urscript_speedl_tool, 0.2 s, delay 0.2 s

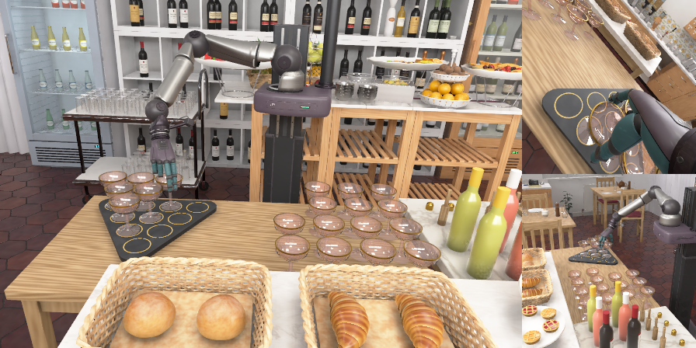R -281 526 1160, 1 100 0, 33 -1 -94, 96, tips 15 -12 123, 24 106 124, 7 106 126, -10 40 66, -22 39 60. Base. Camera 639, 1 39 92, 100 -4 0

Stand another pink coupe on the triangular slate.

speedl(in_tool([0.011, 0.011, -0.088, 0.00, 0.00, 0.00]), a=5)
rq_move(0)
set_thumb([0.000, 0.000, 0.000])
set_index([0.000, 0.000, 0.000])
set_middle([0.000, 0.000, 0.000])
set_ring([0.000, 0.000, 0.000])
set_little([0.000, 0.000, 0.000])
set_base([0.000, 0.000, 0.00])
